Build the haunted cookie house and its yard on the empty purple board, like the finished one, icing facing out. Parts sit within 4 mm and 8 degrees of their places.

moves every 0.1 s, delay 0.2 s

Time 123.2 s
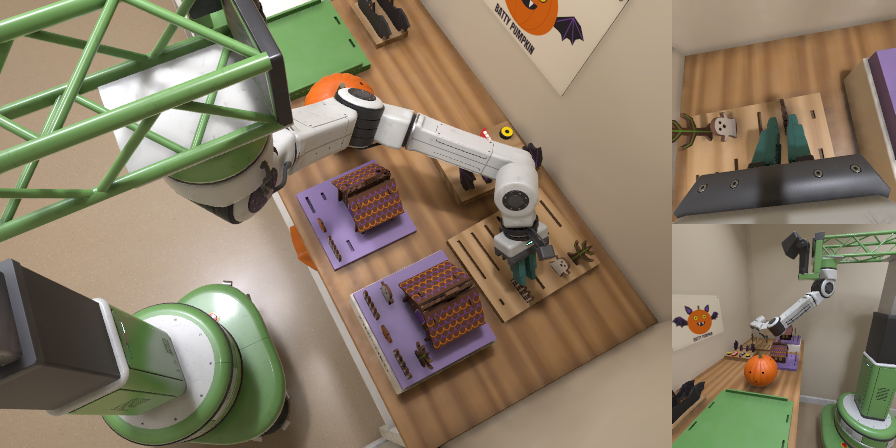C568 R600749319528582450413500451015e509696384

R504512492
R503509494
R502505497
R501503498500500500497
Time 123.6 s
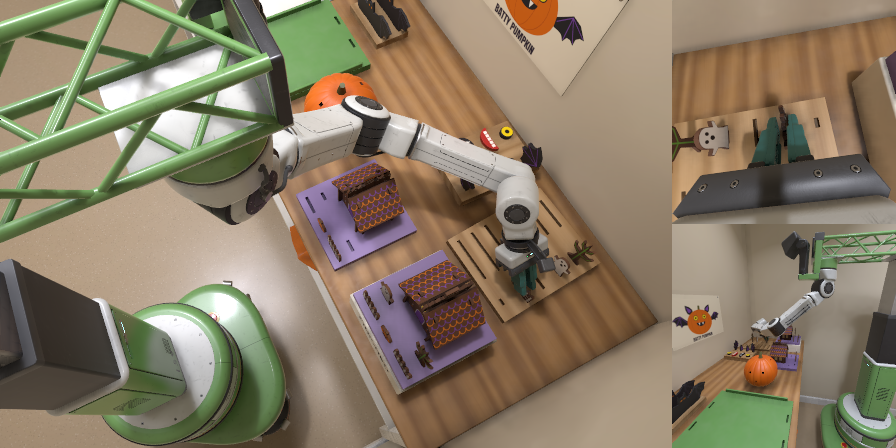C568 R602756315528582450413500450015e512698381

hold
R500500500500500500497
R500500500
hold
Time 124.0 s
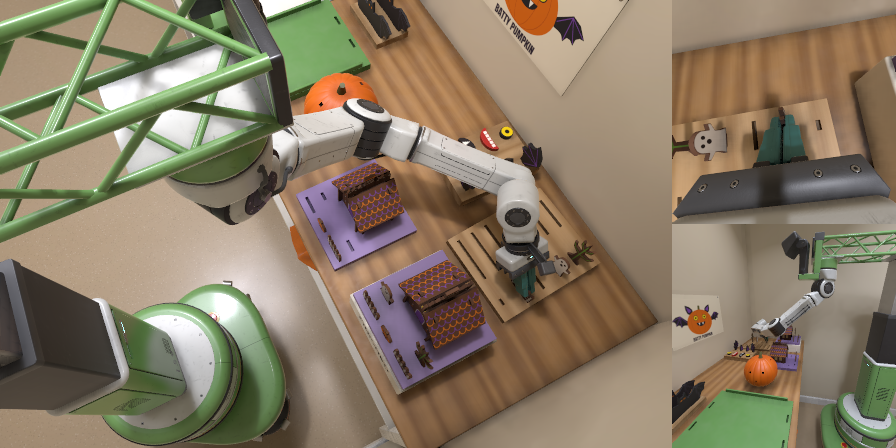C568 R602757314528582450413500451006e512699379

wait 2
R500492500500500500504
R499483500
R495470502
R489461505e495485519
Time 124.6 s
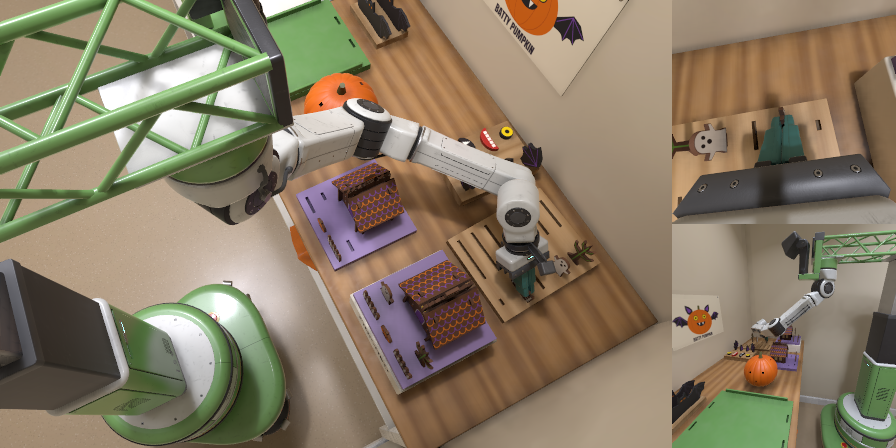C568 R602757314528582450413500451005e512698380

R478459510e486485525
R466463515e474489528
R458468519e465493527
R453474521e459495526
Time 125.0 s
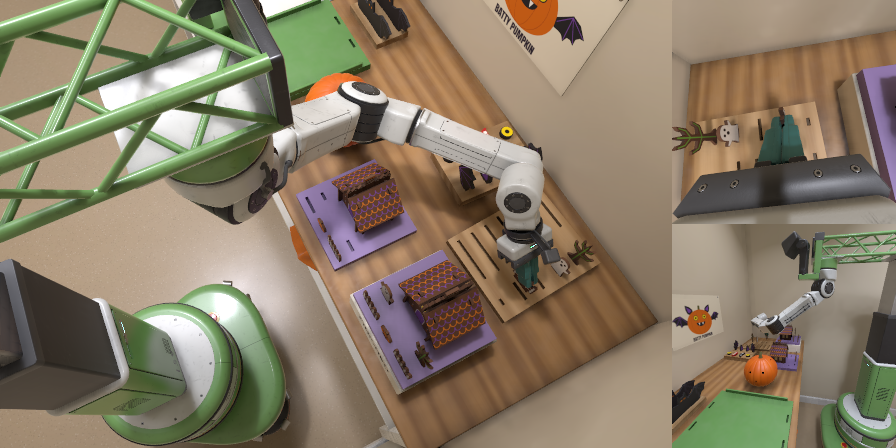C568 R598742316529582451413501450005e509693387

R451480521e455497523
R449483522500502501500e452498520
R449485523e449497517
R448487523e446496515
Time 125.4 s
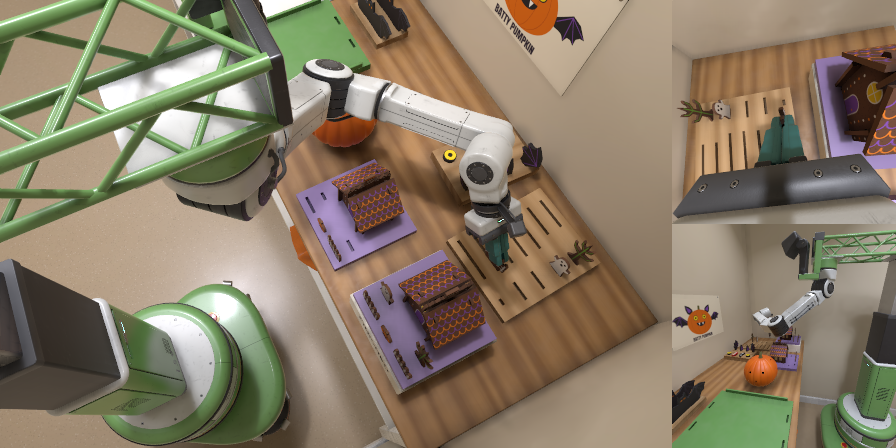C568 R581731324529582451413501450005e493691398

R448488523e444494512
R448488523500502500500e442493508
R449488523e440491504
R448488523e439489500
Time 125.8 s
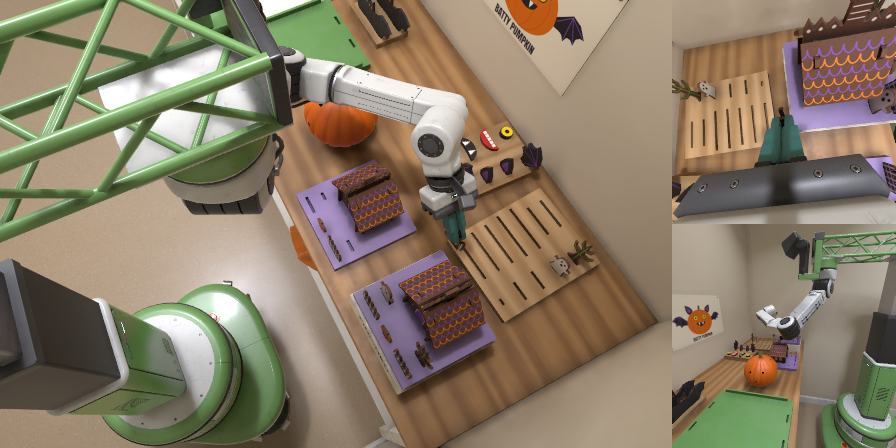C568 R560725333528582450413501451005e470689404

R448488523e438487496
R448488524500501501500
R448489523499502501500
R448489523
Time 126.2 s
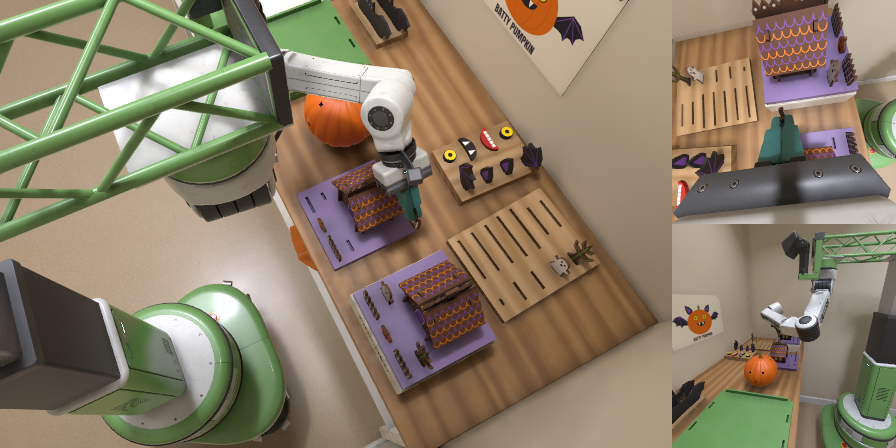C568 R535719344528582450412501452005e444685404

R448493524
R448498524500501500500
R449507523
R452516522
